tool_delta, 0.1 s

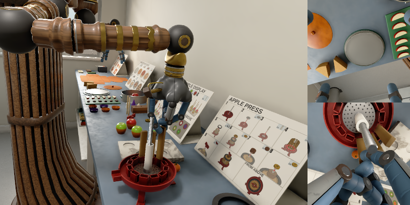R 64 275 656, -3 100 8, -6 -8 99, 0, tips 0 34 121, 18 0 181, 0 20 182, 18 0 147. L -319 192 1823, 0 100 0, 72 0 -69, 195, tips 0 110 179, 110 0 179, 0 -110 179, -110 0 179. Base. Camera 479, 3 28 96, 100 -9 0

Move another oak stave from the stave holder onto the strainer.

R500499506t500500500i493505497m505492497r500500499 L500500500500500500500 B500500500
